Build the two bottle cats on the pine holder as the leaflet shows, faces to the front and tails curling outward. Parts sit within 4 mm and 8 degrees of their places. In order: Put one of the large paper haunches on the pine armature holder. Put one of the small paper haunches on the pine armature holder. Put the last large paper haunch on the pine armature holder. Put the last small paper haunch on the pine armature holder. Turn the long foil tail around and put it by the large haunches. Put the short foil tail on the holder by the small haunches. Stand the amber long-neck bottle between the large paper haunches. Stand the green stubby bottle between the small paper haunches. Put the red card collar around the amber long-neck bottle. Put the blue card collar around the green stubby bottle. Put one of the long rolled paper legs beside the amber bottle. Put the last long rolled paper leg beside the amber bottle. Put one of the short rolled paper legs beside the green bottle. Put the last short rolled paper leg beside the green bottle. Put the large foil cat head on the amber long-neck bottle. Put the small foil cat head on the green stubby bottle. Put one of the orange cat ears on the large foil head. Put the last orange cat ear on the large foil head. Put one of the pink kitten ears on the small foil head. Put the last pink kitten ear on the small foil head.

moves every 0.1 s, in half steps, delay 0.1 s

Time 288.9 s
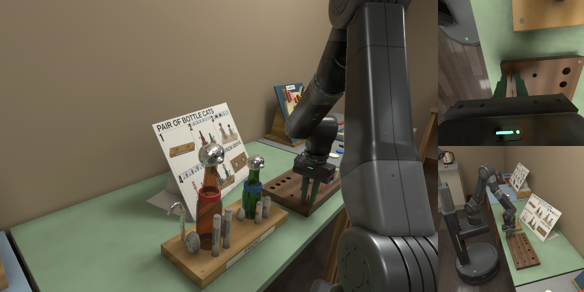C520 R574606430500600499428500569018e561473376

hold
R501498498
hold
hold
R498500499500500500482
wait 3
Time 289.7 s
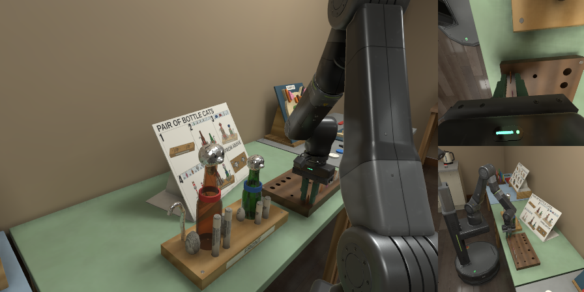C520 R574606431500600499428500569018e561474377

R501498498
hold
R499494497
R498488499
R498478499
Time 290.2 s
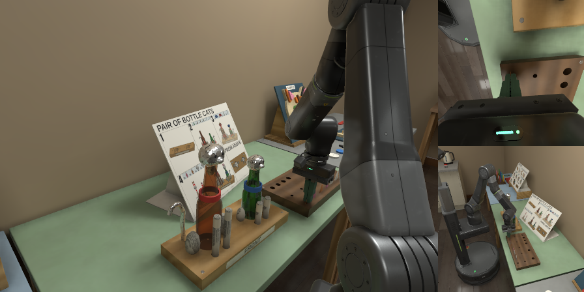C520 R574606430500600499428500569000e561473376

R499466497
R492456493
R479450485
R462444477
R449440469
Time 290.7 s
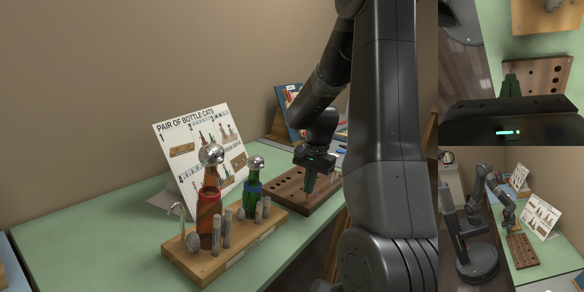C520 R571595429500600500428500569000e560468365

R440438461
R433436457
R429434455
R426434453
R424436451
